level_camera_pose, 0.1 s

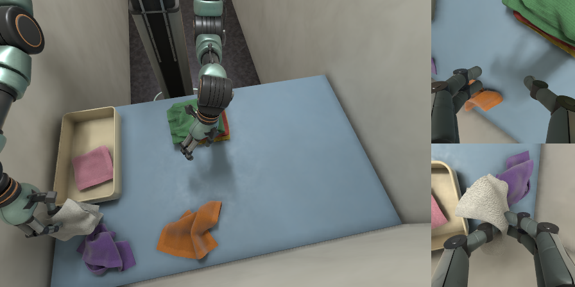R -422 569 26, 7 95 -30, 18 -31 -93, 3, tips 0 -11 144, 12 8 145, -12 10 146. L -55 607 247, -22 95 -22, 74 31 60, 61, tips 0 39 146, 12 -38 147, -12 -38 147. Base. Camera 760, 0 92 40, 100 0 0
R394642257507595470518469407003t500500500i500500500m500500500 L486652312478595478574531560061t500500500i500500500m500500500 B500500500

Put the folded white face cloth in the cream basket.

R394645257508595469518468407000t500525485i500480490m500479489 Lt500501500m500499500
